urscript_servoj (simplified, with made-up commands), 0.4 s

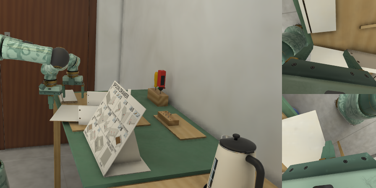R joints 90 27 -112 110 98 -83 55, 398 -99 59, 2 -2 -100, -83 56 -2, 0. L joints 79 -1 -85 50 102 -96 -44, 566 2 73, 3 -2 -100, 83 -56 3, 100. Torso joints 342. Base. Camera -136 -1708 644, 55 79 -28, 83 -56 7
right: servoj([1.5734, 0.4716, -1.9530, 1.9124, 1.7115, -1.4453, 0.9551])
right: rq_move(255)
left: servoj([1.3768, -0.0104, -1.4905, 0.8759, 1.7753, -1.6819, -0.7599])
left: rq_move(24)
set_torso([0.342])
set_base([0.000, 0.000, 0.0000])

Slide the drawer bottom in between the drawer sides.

right: servoj([1.5590, 0.3560, -1.9360, 1.8403, 1.7320, -1.4466, 1.0024])
left: servoj([1.3765, -0.0108, -1.4905, 0.8751, 1.7748, -1.6815, -0.7603])
set_base([0.000, 0.000, 0.0001])
